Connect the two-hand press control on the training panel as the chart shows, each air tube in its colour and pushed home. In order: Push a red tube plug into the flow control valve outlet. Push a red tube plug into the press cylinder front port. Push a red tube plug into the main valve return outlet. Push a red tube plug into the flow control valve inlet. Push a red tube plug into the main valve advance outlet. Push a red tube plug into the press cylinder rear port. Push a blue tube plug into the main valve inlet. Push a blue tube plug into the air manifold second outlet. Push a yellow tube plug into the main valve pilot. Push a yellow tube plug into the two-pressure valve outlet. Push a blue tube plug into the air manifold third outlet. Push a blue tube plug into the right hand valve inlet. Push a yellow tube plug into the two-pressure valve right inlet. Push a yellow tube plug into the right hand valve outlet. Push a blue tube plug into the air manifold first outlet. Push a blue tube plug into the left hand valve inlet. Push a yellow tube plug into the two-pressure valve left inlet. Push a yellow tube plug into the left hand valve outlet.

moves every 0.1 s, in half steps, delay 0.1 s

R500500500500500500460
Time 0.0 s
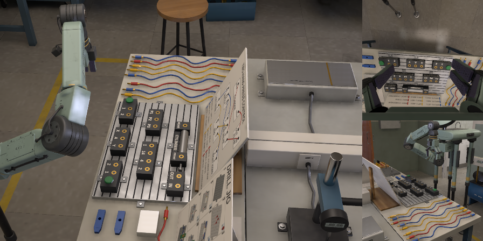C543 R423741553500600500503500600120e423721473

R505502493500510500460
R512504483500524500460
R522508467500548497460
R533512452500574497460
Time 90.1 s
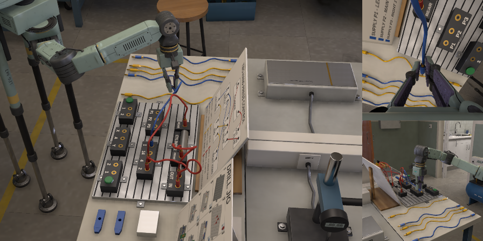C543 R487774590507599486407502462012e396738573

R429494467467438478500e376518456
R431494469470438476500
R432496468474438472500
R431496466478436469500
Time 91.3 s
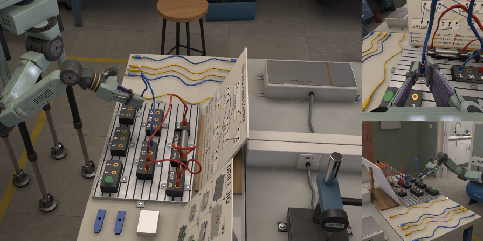C543 R465772566589546504504501400012e338798570

R548534502499500493500
R525524503
hold
R503504500
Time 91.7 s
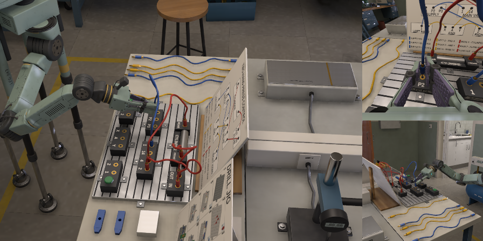C543 R473778566591541504504500400012e342802570

hold
hold
hold
R498508501499500498500
R498518501
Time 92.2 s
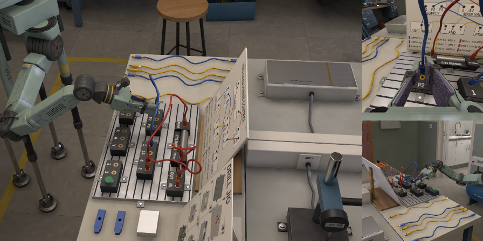C543 R474778566591541504504500400012e342803571

R501524502
R501526502
R501528502498500501500
R503534500
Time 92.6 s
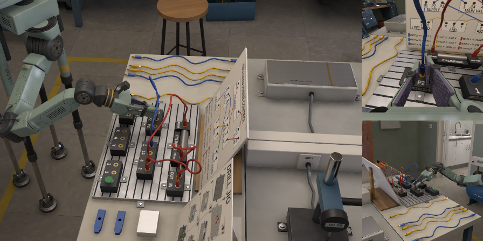C543 R474783566592540503504499400012e341807573

R503528500
R503522500
R503508500
R500504500
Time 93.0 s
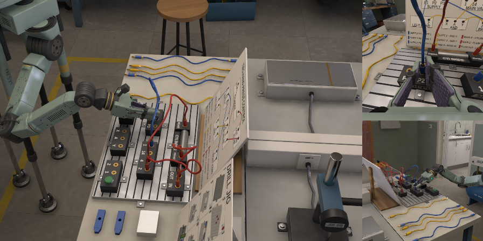C543 R474785566592539503504498400012e341808573

R500502500
hold
hold
R500502500501500502510
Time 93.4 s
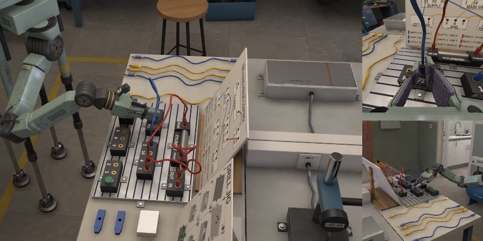C543 R474785566591541503504499400012e341808573

R500502500501500502508
hold
hold
R494496499
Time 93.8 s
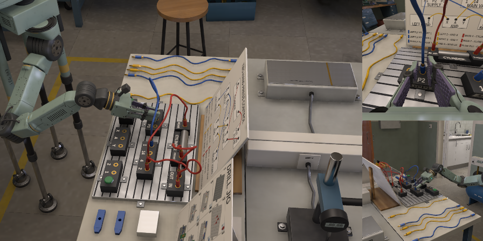C543 R474785566591541504504499400020e341807573

R489492499
R476484499498500501500
R459472500498500504500
R443464503500500516500
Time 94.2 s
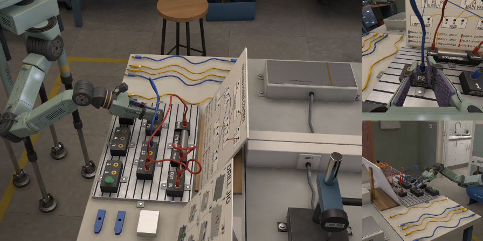C543 R470783566591542503504499400020e337805573

R431460504498502533500
R436464516496504549500
R446472531499504565500
R461484550498506574500
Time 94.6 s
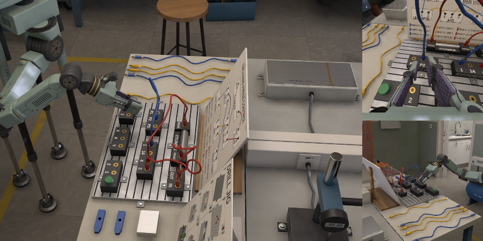C543 R456775568576565500502498400020e334780567

R472492567499508578500
R480500576499508578500
R485502582501508577500
R487504588501510574500e631394515
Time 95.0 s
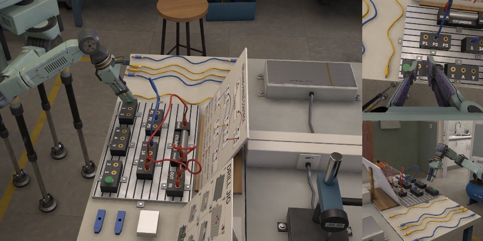C543 R450774582530595497498497400020e354746564

R486506594500510567500
R488512595501510551500
R488520595501510533500
R492524582501508517500
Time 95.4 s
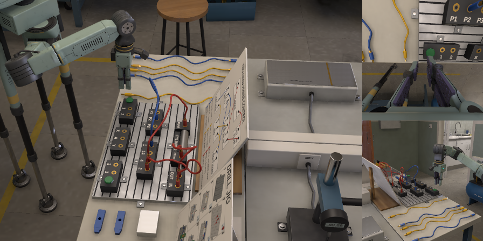C543 R447776602487599496492495400020e375733569

R494522562
R498516535501502502500
R499508514
hold
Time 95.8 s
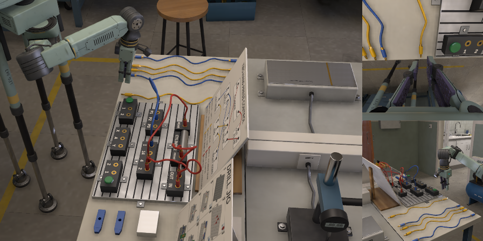C543 R445780613481598497489495401020e380732570

R500500500
hold
hold
R507510499500500500504
R514524499
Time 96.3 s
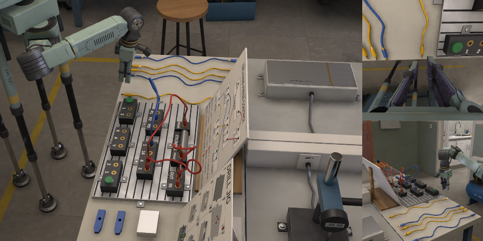C543 R446780614481598497489495401020e380733570

R519542498
R522554498
R517558499
R510554497499498498500
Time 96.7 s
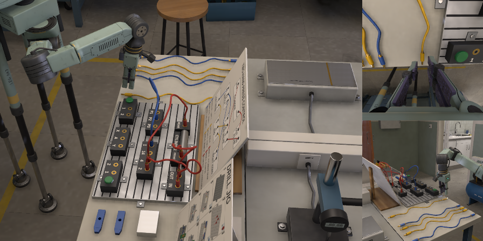C543 R450790613481598497489495401024e384737569

R506546498
R502532499
R500520500
R499510498
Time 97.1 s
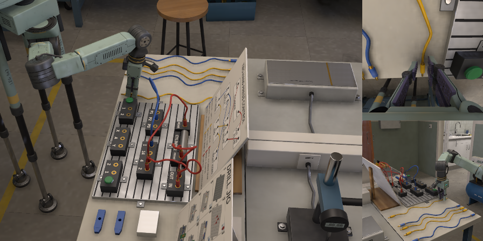C543 R451799613481598497490495401024e385741568

hold
hold
R500502500
hold
hold
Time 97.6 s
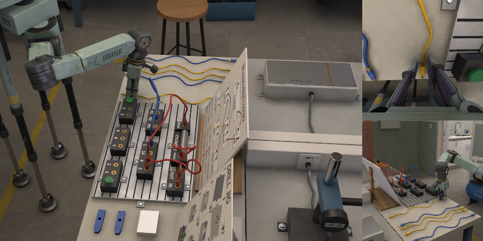C543 R451799613482598497490495401024e384741568

R500502500501500502476
hold
hold
R500502500500500500500
hold
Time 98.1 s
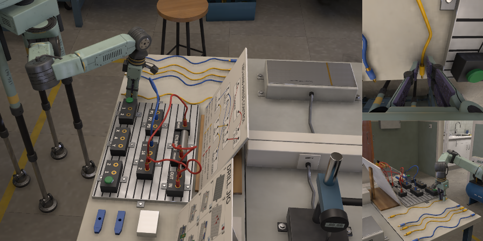C543 R451799612481598497490495401013e384741568

hold
hold
hold
R501496502
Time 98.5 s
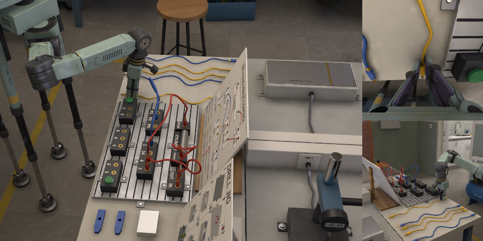C543 R451799612481598497490495401012e384741568

R500486503
R497466497
R493444488
R485428476
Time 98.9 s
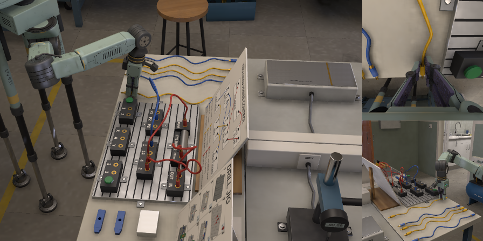C543 R450794612482598497490495401012e383738569

R476418458502500499500
R465422438501500492500
R455436420500498482500
R454456406498498466500
